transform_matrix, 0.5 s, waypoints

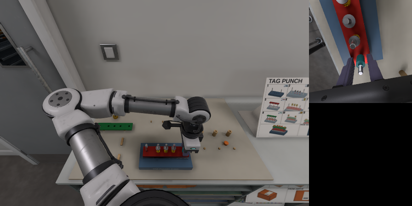R 516 -125 963, -1 0 -100, 100 -1 -1, 28. Base. Head 0 42. Camera 254 0 1454, 74 0 -67, 0 -100 0
matrix: 0.007 1.000 -0.007 0.516 1.000 -0.007 0.001 -0.125 0.001 -0.007 -1.000 0.963; gripper: 0.028
base: 0.000 0.000 0.000
head: -0.001 0.734

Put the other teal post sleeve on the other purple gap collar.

matrix: 0.007 1.000 -0.006 0.528 1.000 -0.007 0.001 -0.123 0.001 -0.006 -1.000 1.023; gripper: 0.038
head: -0.002 0.736
